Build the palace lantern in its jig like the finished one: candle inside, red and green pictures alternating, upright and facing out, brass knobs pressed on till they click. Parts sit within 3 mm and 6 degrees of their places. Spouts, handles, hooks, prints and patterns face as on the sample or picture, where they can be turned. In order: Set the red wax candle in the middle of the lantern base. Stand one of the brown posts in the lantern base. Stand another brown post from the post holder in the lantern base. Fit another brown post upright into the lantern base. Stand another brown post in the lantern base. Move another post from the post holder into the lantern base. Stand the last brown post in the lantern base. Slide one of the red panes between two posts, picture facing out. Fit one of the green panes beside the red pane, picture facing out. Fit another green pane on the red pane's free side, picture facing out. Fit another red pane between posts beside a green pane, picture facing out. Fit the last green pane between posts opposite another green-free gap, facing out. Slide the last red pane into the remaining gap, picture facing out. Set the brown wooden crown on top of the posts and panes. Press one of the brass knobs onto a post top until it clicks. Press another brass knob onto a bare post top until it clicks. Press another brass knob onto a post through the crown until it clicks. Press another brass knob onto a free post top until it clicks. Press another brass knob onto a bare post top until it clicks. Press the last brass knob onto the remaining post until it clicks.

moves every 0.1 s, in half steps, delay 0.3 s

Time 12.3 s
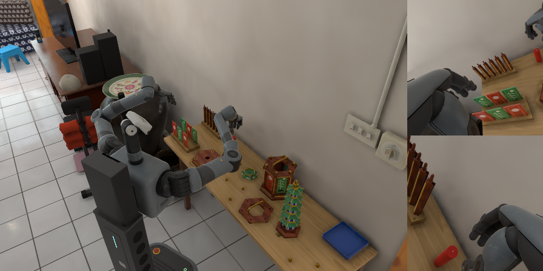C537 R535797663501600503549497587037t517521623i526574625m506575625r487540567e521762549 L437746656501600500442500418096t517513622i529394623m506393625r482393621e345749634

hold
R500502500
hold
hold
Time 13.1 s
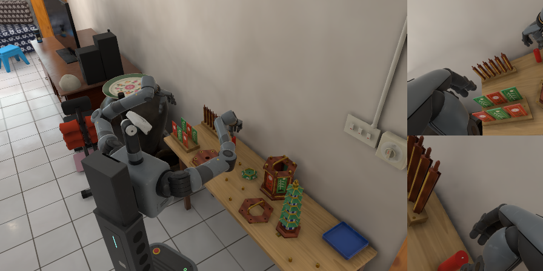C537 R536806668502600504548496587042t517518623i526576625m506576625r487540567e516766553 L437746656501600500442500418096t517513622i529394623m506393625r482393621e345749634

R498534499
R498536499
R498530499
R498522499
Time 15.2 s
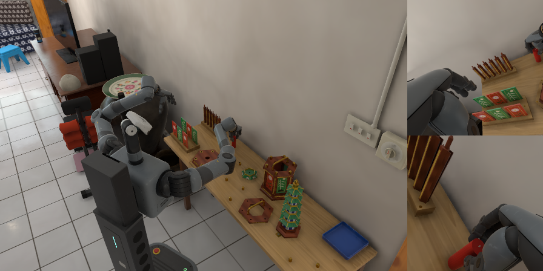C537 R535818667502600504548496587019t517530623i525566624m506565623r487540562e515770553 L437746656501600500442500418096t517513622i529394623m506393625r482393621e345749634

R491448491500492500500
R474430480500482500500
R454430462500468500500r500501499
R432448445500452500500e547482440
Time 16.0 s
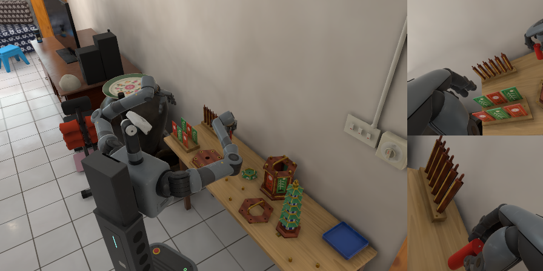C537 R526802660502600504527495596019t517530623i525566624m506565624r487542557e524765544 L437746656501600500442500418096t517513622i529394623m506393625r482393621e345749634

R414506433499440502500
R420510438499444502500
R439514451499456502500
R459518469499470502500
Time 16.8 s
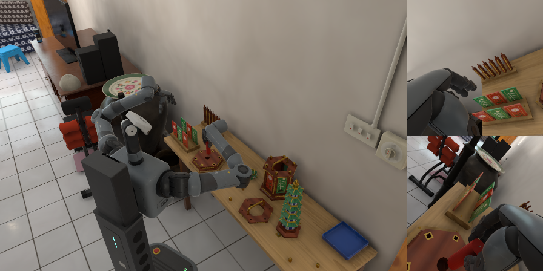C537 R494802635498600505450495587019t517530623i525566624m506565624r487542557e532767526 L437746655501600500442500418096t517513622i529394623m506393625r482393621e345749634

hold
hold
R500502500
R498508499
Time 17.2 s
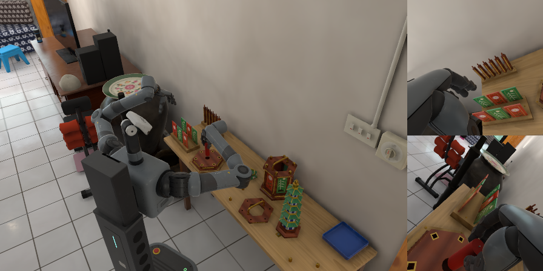C537 R493803634498600504448496585019t517530623i525566624m506565624r487542557e532768526 L437746656501600500442500418096t517513622i529394623m506393625r482393621e345749634

R498516499503500499500
R498524499e501504492
R496530498503500499500
R498526499503500499500
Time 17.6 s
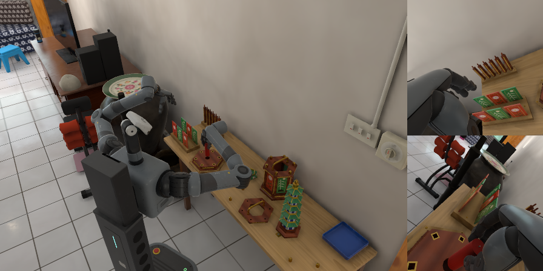C537 R492805634497600504448496585019t517530623i525566624m506565624r487542557e532768526 L437746656501600500442500418096t517513622i529394623m506393625r482393621e345749634

R498522499
R500516500
R500512500
hold
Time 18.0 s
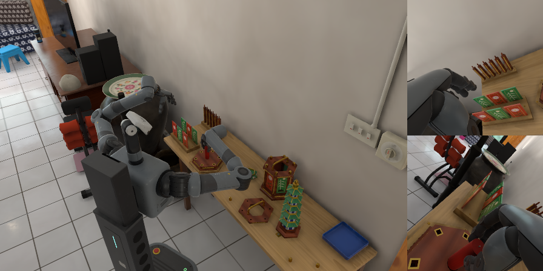C537 R492810634498600506448494585019t517530623i525566624m506565624r487542557e532770525 L437746656501600500442500418096t517513622i529394623m506393625r482393621e345749634

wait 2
R500502500
R500506500
R499510497i499491498m500492497r500501500
R499512497
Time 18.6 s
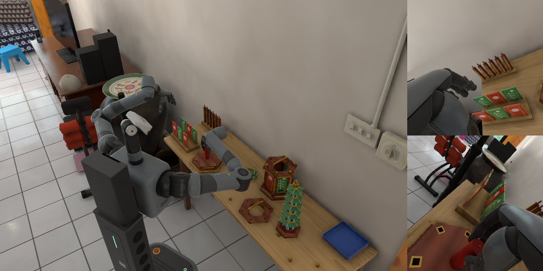C537 R492813634498600506448494585019t517530623i525566624m506565624r487542557e531771525 L437746656501600500442500418096t517513622i529394623m506393625r482393621e345749634

R500512500
R500510500
hold
hold
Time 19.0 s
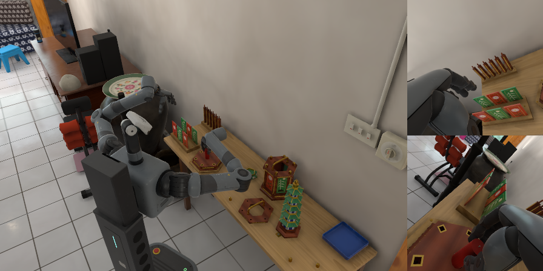C537 R492815634498600506448494585019t517530623i525566624m506565624r486543556e531772525 L437746656501600500442500418096t517513622i529394623m506393625r482393621e345749634

hold
Lm500501500
Lm500515500r501508501
Lm500547486r503537497
Li500501500m500555466r505562472
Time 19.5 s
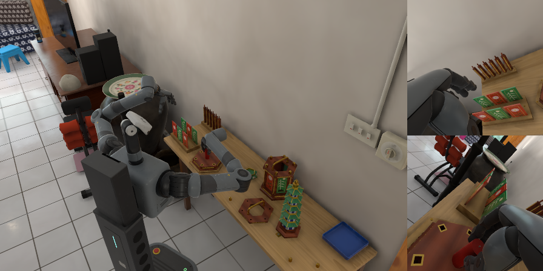C537 R492815634498600506448494585019t517530623i525566624m506565624r486543556e531772525 L437746655501600500442500418096t517513622i529394623m506393625r482393621e345749634

Lm500541455r504554453
Lm500517465r501526452
Lm500505483r500505473
hold
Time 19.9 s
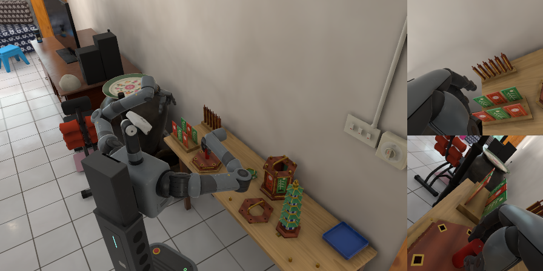C537 R492815634498600506448494585019t517530623i525566624m506565624r486543556e531772525 L437746655501600500442500418080t517513622i529395624m506439610r486434615e345749634

Lr500500497
Rt501508498i500496499m500496499 Lt500495502i499510502
R500502500t500501500i500499500m500499500 Lt500489502i499516502
R500500500t500499500i500501500m500501500 Li499515501
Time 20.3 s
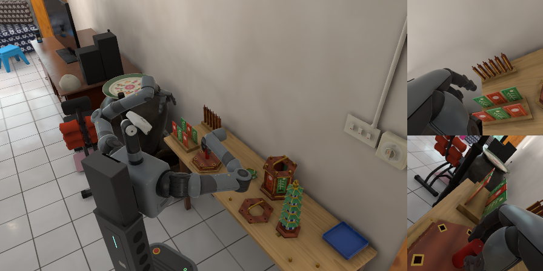C537 R492815634498600506448494585019t517530623i525566624m506565624r486543556e531772525 L437746655501600500442501418071t517513622i529395624m506456575r487460568e345749634

Rt500499500i500502500m500502500 Lt500489500i499511499
R500492500t500498500i500502500m500502500 Lt500489500i499510500
R501478498t500498500i500503500m500503500 Lt500490500i499512500
R500456500t500493500i501506500m500506500r500499504 Lt500488500i499512500
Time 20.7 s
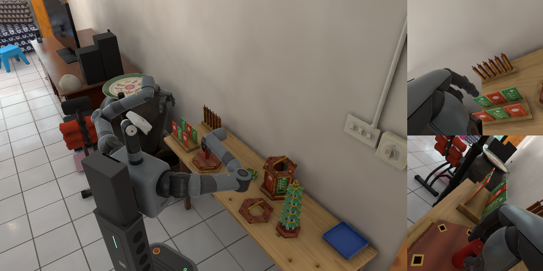C537 R492815634498600506448494585022t516528623i525567625m506566624r486543556e531772525 L437746656501600500442500418052t517503624i527411625m506456575r487460567e345749634

R500436500r500498506 Lt500490500i499512500
R501422498r500498507 Lt500491500i500505500
R504416495i500501500m500502500r500499505 Lt500492500i500505500
R509412489t501499500r500499504 Lt500492500i500504500
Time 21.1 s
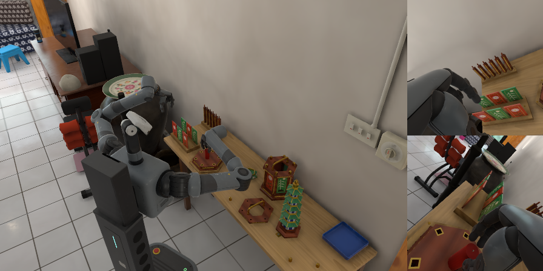C537 R492808634498600506448494585032t516523623i526572625m506571624r487542559e531770525 L437746656501600500442500418032t517489624i526426625m506456575r487460567e345749634

R518408480498500499500e508456488 Lt500501500i500502500
R529408465e510452478 Lt500490498i499513497m500500498r500500498
R541412448498500499500r500500501e514454458 Lt500498500i500501500m500500499r500500499
R555418432496500498500t500499500 Lt500495500r500500501
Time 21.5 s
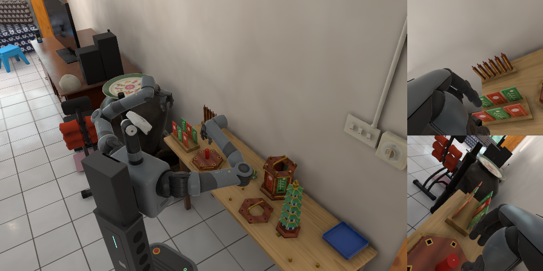C537 R494790632498600506448494585037t517520623i526574625m506574624r487540565e533763525 L437746656501600500442500418019t517479624i525432625m506456575r487460567e345749634

R566422422 Lm500500501r500500501
R567428418496500500500
R567430418494500499500
R567430418495500498500
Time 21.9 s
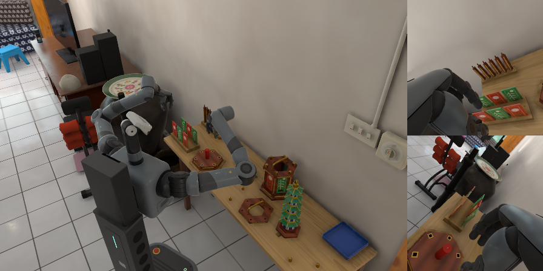C537 R503771620499600505448496585038t517520623i526574625m506574624r487540567e535754517 L437746656501600500442500418013t517475624i525435625m506456574r487460567e345749634

R568430417495500498500
R561438429
R546452446496502500500e493476466
R528472467
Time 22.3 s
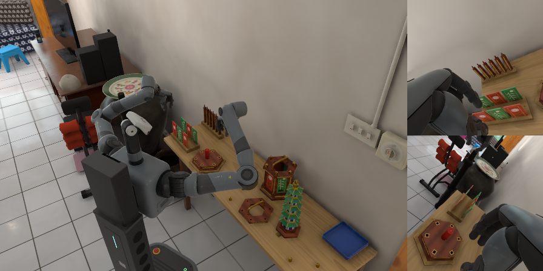C537 R516757604500600503448498585038t517520623i526574625m506574624r487540567e536747502 L437746656501600500442500418013t517474624i525434625m506456575r487460567e346749634

R512490488
R503500499
hold
R500500500
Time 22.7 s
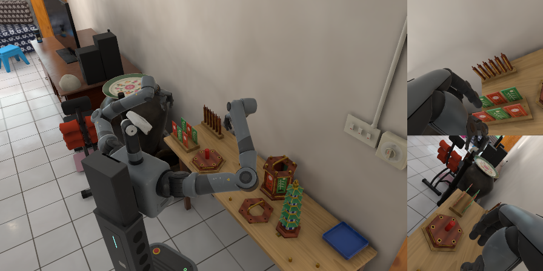C537 R526747592500600501448500586038t517520623i526574625m506574624r487540567e534742495 L437746655501600500442500418013t517474624i525434625m506456575r487460567e345749634

R500498500
R500494500 L500494500
R500488500e500486500 L500486500e500486500
R500480500e499476497 L500480500e498476499
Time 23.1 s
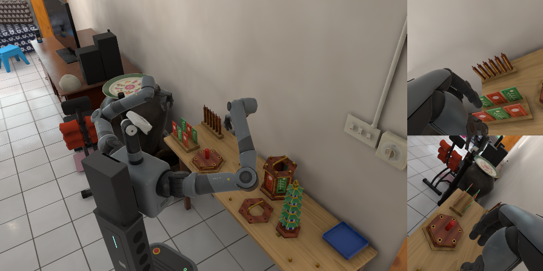C537 R526747592500600500448500586038t517520623i526574625m506574624r487540567e534742495 L437746656501600500442500418013t517474624i525434625m506456575r487460567e345749634

R501474498e501470498 L498474499e498470499
R499468497e500468500 L499468497e500468500
R498462499e499462502 L500462500e502462501
R500456500e500462504 L500456500e504460502
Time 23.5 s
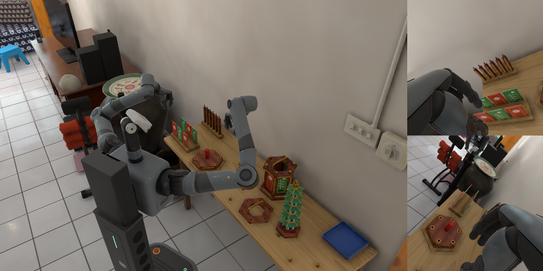C537 R526743592500600500448500586038t517520623i526574625m506574624r487540567e534739495 L437743656501600500442500418013t517474624i525434625m506456575r487460567e345746634

R500450500e500458504 L500450500e504456502
R500452500e500458504 L500452500e502456501
R500456500e501458503 L500458500e502460501
R500458500e500458500 L500458500e500458500
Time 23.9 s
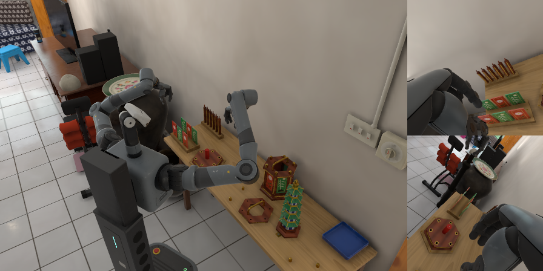C537 R526735592500600500448500586038t517520623i526574625m506574624r487540567e534732495 L437734655501600500442500418013t517474624i525434625m506456575r487460567e346738634

R500458500e500456500 L500458500e500458500
R500460500e500458500 L500458500e500458500
R500458500e500458500 L500458500e500458500
R500458500e500458500 L500458500e500458500
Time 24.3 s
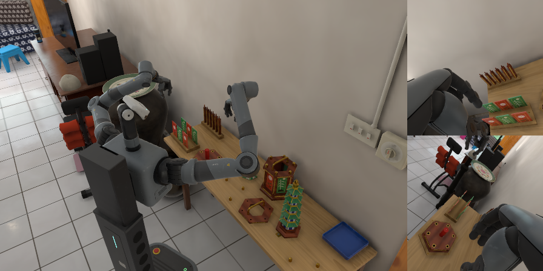C537 R526725592500600500448500586038t517520623i526574625m506574624r487540567e534723496 L437724656501600500442500418013t517474624i525434625m506456575r487460567e346729634

R498460499e500458500 L498460499e498458499
R498460499e500458500 L498458499e500458500
R500456500e500456500 L500456500e502456501
R500452500e499454502 L500454500e502454501
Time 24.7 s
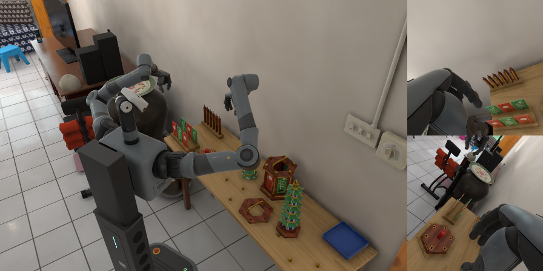C537 R526717592500600500448500586038t517520623i526574625m506574624r487540567e534713496 L437716656501600500442500418013t517474624i525434625m506456575r487460567e346720634

R500460500e500458500 L500460500e498460499
R500460500e500460500 L500460500e500460500
R500460500e500460500 L500460500e500460500
R500458500e500460500 L500460500e500460500
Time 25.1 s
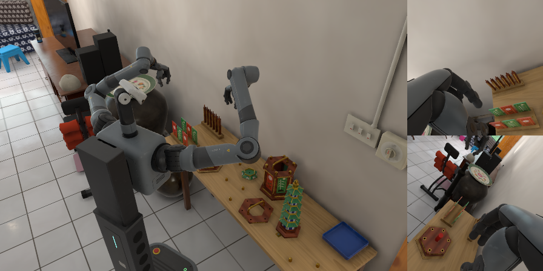C537 R526707592500600500448500586038t517520623i526574625m506574624r487540567e534704496 L437707655501600500442500418013t517474624i525434625m506456575r487460567e346710634

R501460498e500460500 L500460500e500460500
R500460500e500460500 L500460500e500460500
R500462500e500460500 L500460500e500460500
R498462499e500460500 L498460499e500460500
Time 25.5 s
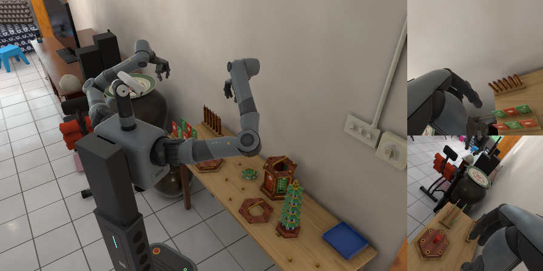C537 R526697592500600500448500586038t517520623i526574625m506574624r487540567e534695496 L437697656501600500442500418013t517474624i525434625m506456575r487460567e346702634

R498462499e500460500 L498460499e500460500
R500460500e500460500 L500462500e500460500
R500458500e499458502 L500458500e500458500
R500462500e500462500 L500462500e500462500
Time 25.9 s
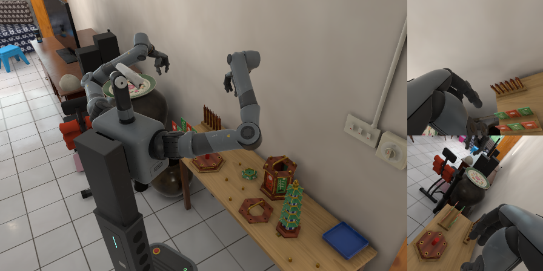C537 R526689592500600500448500586038t517520623i526574625m506574624r487540567e534687496 L437688656501600500442500418013t517474624i525434625m506456575r487460567e346693634

R500460500e500462500 L500462500e500462500
R500462500e500462500 L501462498e500462500
R500462500e500464500 L500462500e500462500
R501466498e500464500 L498464499e500464500
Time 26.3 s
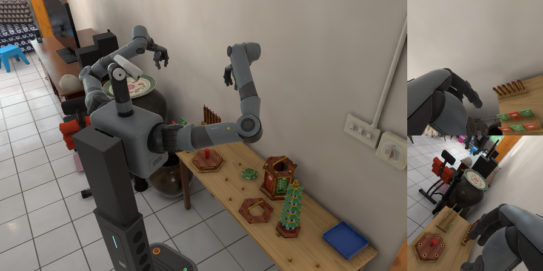C537 R526681592500600500448500586038t517520623i526574625m506574624r487540567e534678496 L437680656501600500442500418013t517474624i525434625m506456575r487460567e346684634

R500464500e500464500 L500462500e500464500
R498464499e500464500 L500464500e500464500
R498462499e500464500 L500464500e500464500
R500464500e500464500 L500464500e500464500
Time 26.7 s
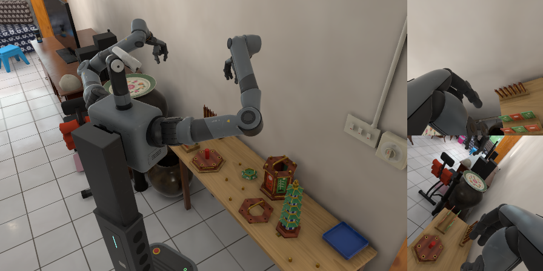C537 R526673592500600500448500586038t517520623i526574625m506574624r487540567e534670496 L437672656501600500442500418013t517474624i525434625m506456575r487460567e346676634

R500464500e500464500 L498464499e500464500
R500464500e500464500 L498464499e500464500
R500464500e500462500 L500464500e500462500
R500462500e500462500 L500462500e502462501
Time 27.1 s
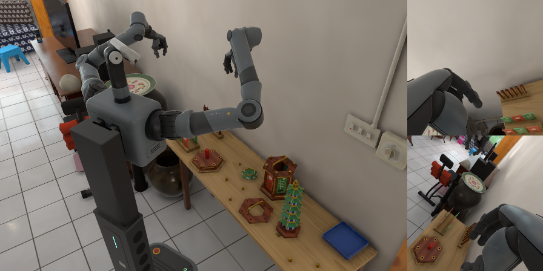C537 R526665592500600500448500586038t517520623i526574625m506574624r487540567e534662496 L437664656501600500442500418013t517474624i525434625m506456575r487460567e346668634

R500460500e500460500 L500462500e500460500
R500462500e501460498 L500462500e498460499
R498468499e500458496 L500466500e496460498
R499474497e500466496 L501474498e496468498
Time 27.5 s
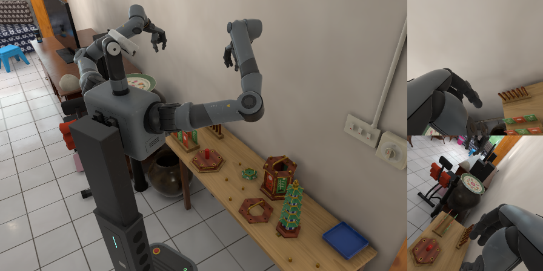C537 R526658592500600500448500586038t517520623i526574625m506574624r487540567e534654496 L437657656501600500442500418013t517474624i525434625m506456575r487460567e346660634

R501480498e501478498 L499482497e498478499
R500488500e500486500 L498488499e500488500
R500494500 L500492500e500494500
hold
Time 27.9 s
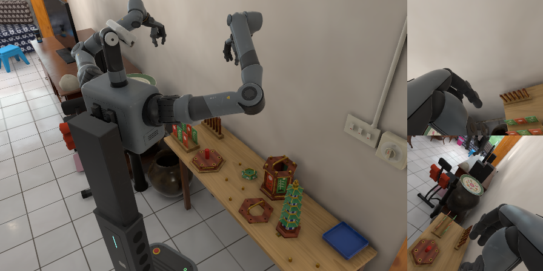C537 R526650592500600500448500586038t517520623i526574625m506574624r487540567e534646495 L437650656501600500442500418013t517474624i525434625m506456575r487460567e345652634

hold
R500498500 L500500500
hold
hold
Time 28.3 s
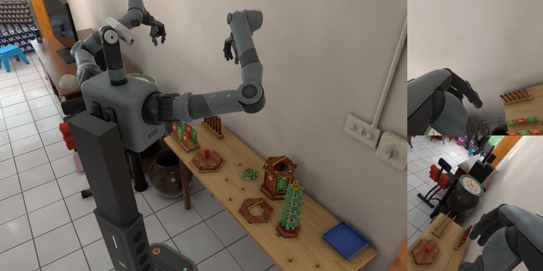C537 R526649592500600500448500586038t517520623i526574625m506574624r487540567e534644495 L437648656501600500442500418013t517474624i525434625m506456575r487460567e345651634

B505500499
B514500497
L503500503 B526500494
B538500491
B547499488
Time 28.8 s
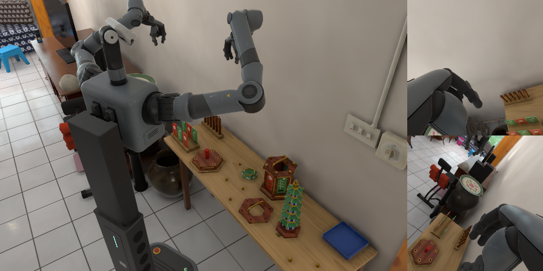C537 R527648592500600500448500586038t517520623i526574625m506574624r487540567e535644495 L437648656501600500442501418013t517474624i525434625m506456575r487460567e346651635

B553499487
B557499487
B558499489
B557499488
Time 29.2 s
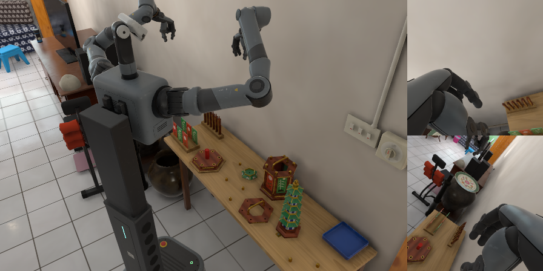C537 R536648600500600500450500587038t517520623i526574625m506574624r487540567e543644504 L448648666501600500440501420013t517474624i525434625m506456575r487460567e357651648

B552499489
B546500491
B537500493
B526500494
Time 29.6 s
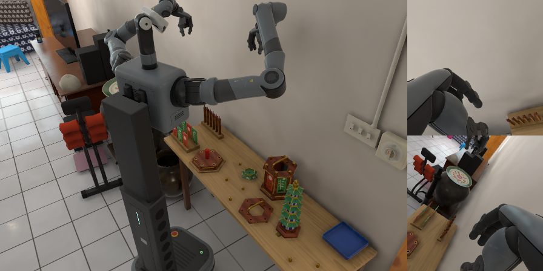C537 R556649616500600500454500589038t517520623i526574625m506574624r487540567e557644519 L470649686501600500437500422013t517474624i525434625m506456575r487460567e377651670

B513500495
hold
hold
hold
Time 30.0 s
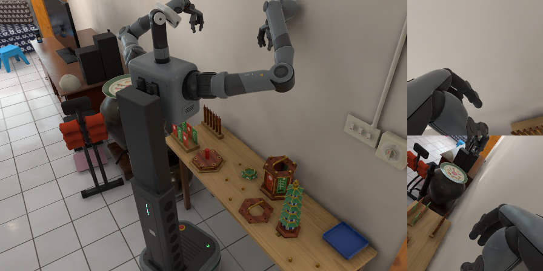C537 R569650628500600500456500590038t517520623i526574625m506574624r487540567e567644529 L486649699500600499435500424013t517474624i525434625m506456575r487460567e391651684

hold
hold
hold
hold
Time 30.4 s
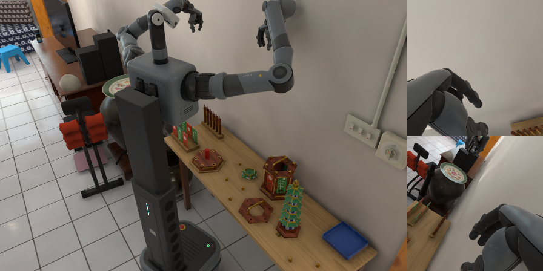C537 R567648625500600500456500590038t517520623i526574625m506574624r487540567e567644529 L484648696501600500435501424013t517474624i525434625m506456575r487460567e392651685

hold
hold
L500520496
L509550500
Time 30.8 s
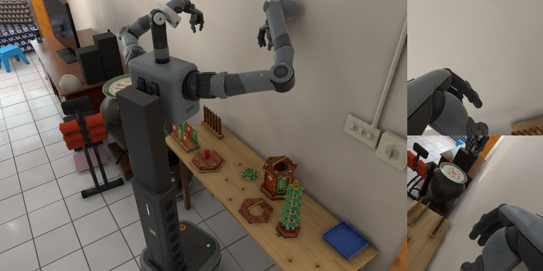C537 R569649627500600500456500590038t517520623i526574625m506574624r487540567e567644529 L485649698500600500435500424013t517474624i525434625m506456575r487460567e392651685

L520584505
L524606504
L526618501
L523618497
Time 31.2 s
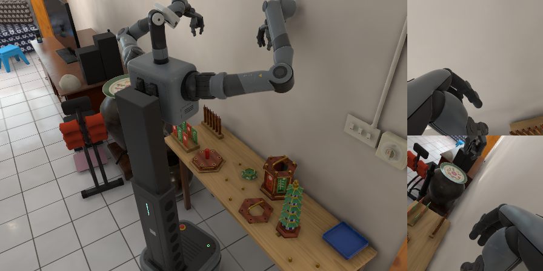C537 R568649626500600500456500590038t517520623i526574625m506574624r487540567e567644529 L486655697501600500435501424013t517474624i525434625m506456575r487460567e391653684

L522616495
L523616497
L524616500
L526618501
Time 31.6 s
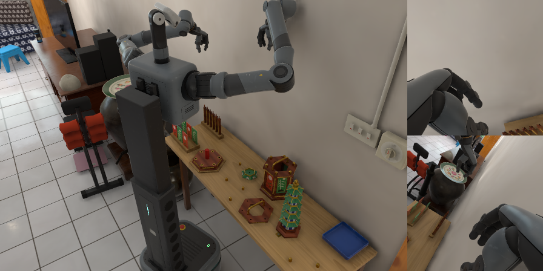C537 R568649626500600500456500590038t517520623i526574625m506574624r487540567e567644529 L491681698500600500435500424013t517474624i525434625m506456575r487460567e388662684

L526618501e510550493
L524618500e513550491
L523616497e517556488
L523616497e519556487
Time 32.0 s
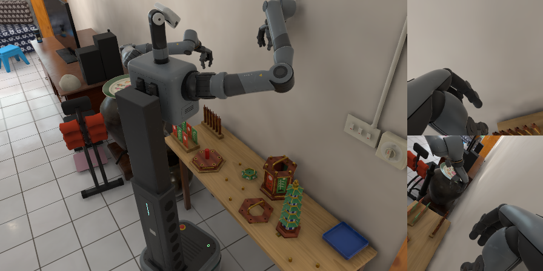C537 R568649626500600500456500590038t517520623i526574625m506574624r487540567e567644529 L497706698500600500435500424013t517474624i525434625m506456575r487460567e390673683

L524616500e520554485
R500500500 L524616500e523552482
L522612501
L522608501
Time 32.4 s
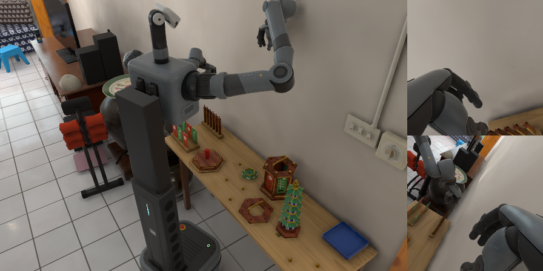C537 R568649626500600500456500590038t517520623i526574625m506574624r487540567e567644529 L502732698500600500435500424013t517474624i525434625m506456575r487460567e394685680

L520600500
L518594499501500498500
L517588501
L514584502e528530482
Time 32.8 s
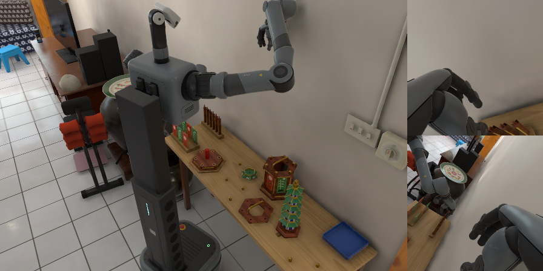C537 R568649626500600500456500590038t517520623i526574625m506574624r487540567e567644529 L507753698500600500435500424013t517474624i525434625m506456575r487460567e399696676

L512576503
L512570503
L509564500
L504554500
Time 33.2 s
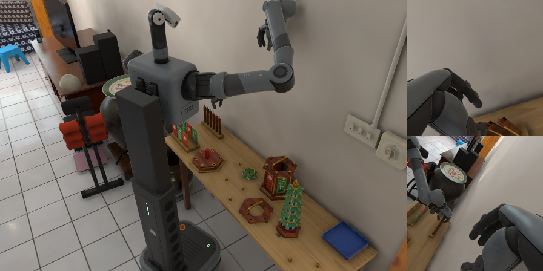C537 R568649626500600500456500590038t517520623i526574625m506574624r487540567e567644529 L511775698500600500435500424013t517474624i525434625m506456575r487460567e406704671

L503540499
L500526500
L498512499
hold
